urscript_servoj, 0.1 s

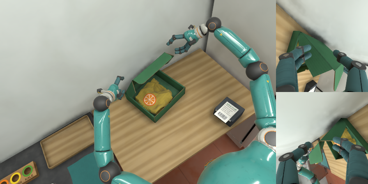R joints 119 66 -56 54 -63 71 -39, 728 -216 322, 48 66 -58, -30 -49 -82, 58, tips 0 -38 146, 12 37 147, -12 37 147. L joints 105 60 -40 73 -86 65 -18, 725 134 271, 54 -62 -57, 32 -48 82, 58, tips 0 39 145, 12 -37 147, -12 -36 147. Torso joints 369. Base. Camera 53 297 1189, 52 -19 -83, -53 -83 -15
servoj([2.0779, 1.1516, -0.9694, 0.9371, -1.0961, 1.2466, -0.6739]) # right
rq_move(139) # right
set_thumb([0.000, -0.038, 0.146]) # right
set_index([0.012, 0.037, 0.147]) # right
set_middle([-0.012, 0.037, 0.147]) # right
servoj([1.8385, 1.0419, -0.6925, 1.2690, -1.5013, 1.1345, -0.3173]) # left
rq_move(137) # left
set_thumb([0.000, 0.039, 0.145]) # left
set_index([0.012, -0.037, 0.147]) # left
set_middle([-0.012, -0.036, 0.147]) # left
set_torso([0.369])
set_base([0.000, 0.000, 0.0000])

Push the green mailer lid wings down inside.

servoj([2.0925, 1.1008, -0.9605, 0.8111, -1.0907, 1.2832, -0.7913]) # right
servoj([1.8348, 1.0527, -0.6969, 1.3057, -1.5196, 1.1214, -0.2770]) # left
set_base([0.000, 0.000, 0.0001])
